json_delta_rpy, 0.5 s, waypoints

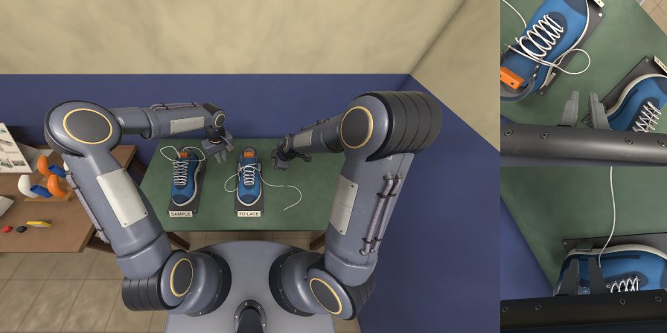R 516 -116 192, 38 16 -91, -92 16 -35, 13. L 497 124 238, 0 0 -100, -56 83 0, 14. Base. Head 0 54. Camera 47 0 803, 59 0 -81, 0 -100 0

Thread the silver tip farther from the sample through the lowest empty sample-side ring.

{"right": {"position": {"x": 3.2, "y": 69.7, "z": -13.9}, "rotation": {"roll": 0.2, "pitch": -0.5, "yaw": 0.3}}, "left": {"position": {"x": -0.5, "y": 32.9, "z": 1.1}, "rotation": {"roll": -0.3, "pitch": -0.2, "yaw": -33.7}}, "base": {"forward": -0.3, "left": 0.0, "turn_left": 0.0}, "head": {"pan": -0.4, "tilt": 0.0}}
